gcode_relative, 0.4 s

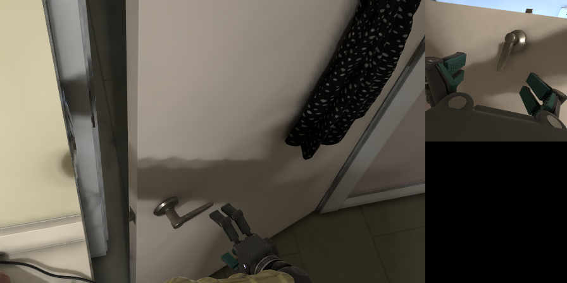R 429 -735 958, 63 -56 -54, 40 -36 84, 112. Camera 469 -205 2240, 3 -50 -87, -97 -24 11

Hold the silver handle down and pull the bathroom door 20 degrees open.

M2
